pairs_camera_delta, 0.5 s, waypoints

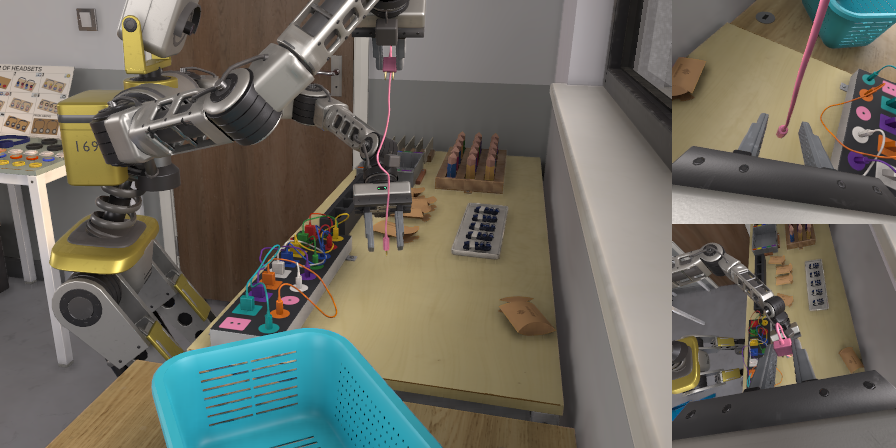R 88 -269 1080, 9 50 86, 99 5 -13, 22. L 94 37 1240, 3 90 -44, -100 5 2, 44. Base. Camera 1320, 0 -94 -34

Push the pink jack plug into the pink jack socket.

R: grip=-22 | L: position x=+2 y=-6 z=+4 rotation rx=+0.5 ry=+0.2 rz=-0.5 grip=-18 | base forward=+0 left=+0 turn_left=+0.0
